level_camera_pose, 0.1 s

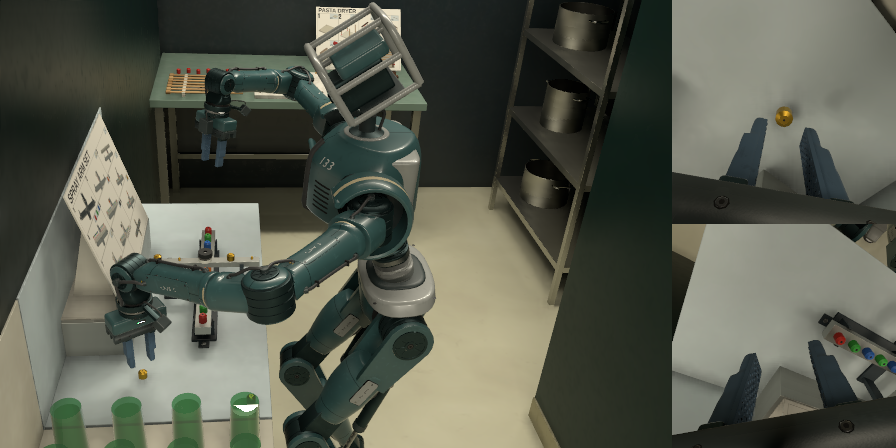R -280 827 1741, -10 99 -12, 76 0 -65, 44. L -338 991 1128, 1 100 0, -80 1 -60, 31. Base. Camera 1043, 3 50 87, 100 -6 0
R430707685490599488576500435044 L416748532501600500420501440031 B500500500

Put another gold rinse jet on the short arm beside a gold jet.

L416749532501600500420501440031
